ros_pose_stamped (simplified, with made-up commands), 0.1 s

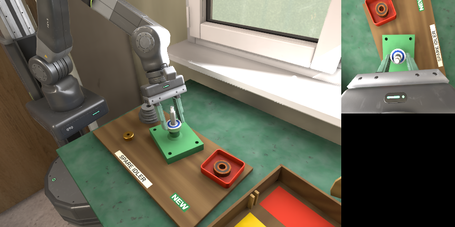R 643 62 86, 34 -12 -93, -33 -94 0, 43. Camera 983 -280 482, -57 56 -60, 75 66 -9
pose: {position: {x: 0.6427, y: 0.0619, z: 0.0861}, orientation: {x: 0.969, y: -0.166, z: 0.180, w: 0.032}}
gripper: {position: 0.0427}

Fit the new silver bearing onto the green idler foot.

pose: {position: {x: 0.6428, y: 0.0611, z: 0.0707}, orientation: {x: 0.969, y: -0.166, z: 0.179, w: 0.031}}
gripper: {position: 0.0328}
